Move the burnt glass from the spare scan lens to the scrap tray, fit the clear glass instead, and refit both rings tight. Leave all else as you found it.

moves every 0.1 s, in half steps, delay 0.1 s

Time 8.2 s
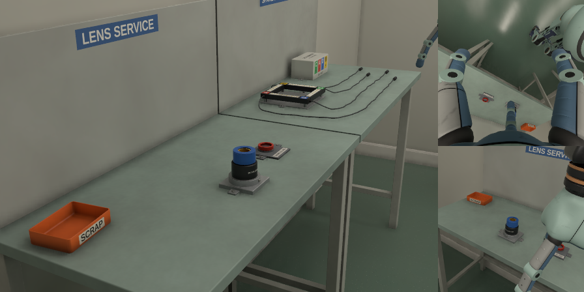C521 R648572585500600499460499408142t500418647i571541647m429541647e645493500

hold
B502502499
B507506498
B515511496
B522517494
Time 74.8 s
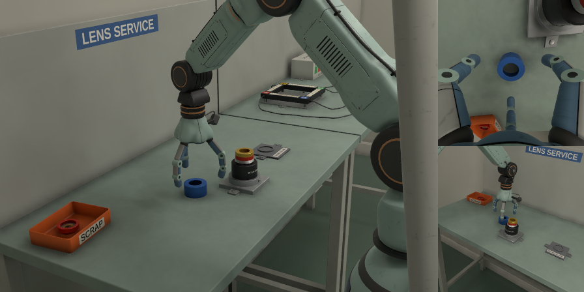C521 R484634554500600500543500410110t500437647i555532647m445531647e534519506

R500534500i491494500m510494500
R498540502t500504500i490494500m510494500
R500534500t500502500i490494500m510494500
R500522500t500504500i490494500m510494500
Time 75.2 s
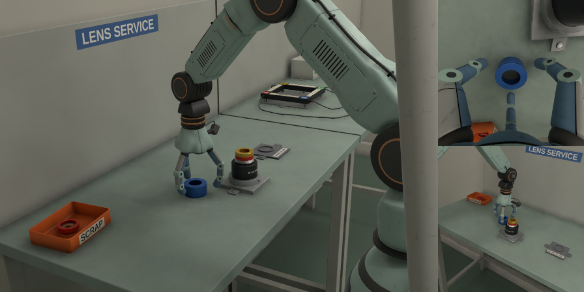C521 R484641554500600500543500410083t500448647i542524647m459524647e532522508

R500512500t500506500i490494500m511494500
Rt500511500i489494500m511494500
Rt500512500i490494500m509495500
Rt500512500i495497500m505497500
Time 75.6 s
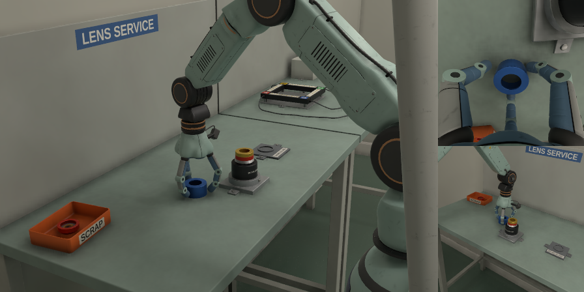C521 R484643554500600500543500410059t500459647i531518647m469517647e531523508

Rt500503499i497499499m502499499
Rt500506497i487494495m513494495
Rt500518494i472485487m528485487
Rt500530488i461478476m540479476
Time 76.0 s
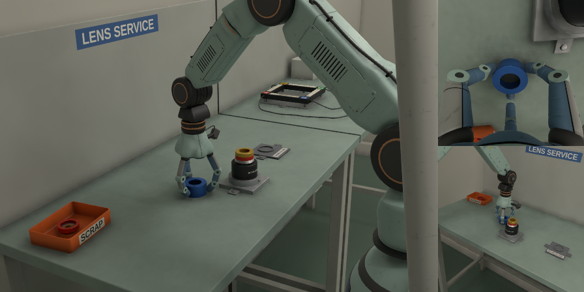C521 R484643554500600500543500410053t500463646i530516646m471515646e531523508

R500498500t500531486i459478473m541478473
R500484500i459479474
R500466500t500530487m540479474
R504438500500504500500
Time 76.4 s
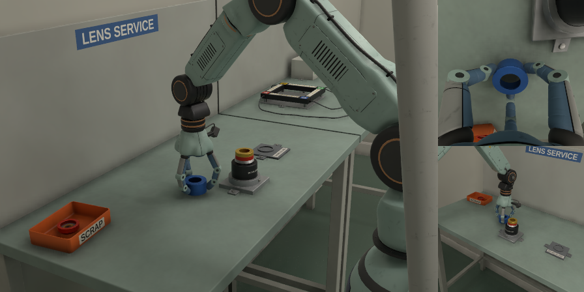C521 R484639554500600500543500410051t500465645i530516646m471515646e532521507

R510414503500510500500
R533408512500514500500
R555416523500518500500
R576438532500520500500
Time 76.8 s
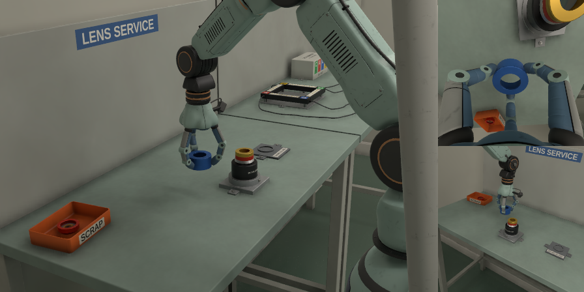C521 R491621557500600500534500406051t500465645i530516646m471515646e541512502

R590458537498520500500
R592480537498518498500
R588494535500516498500
R566506526500514498500
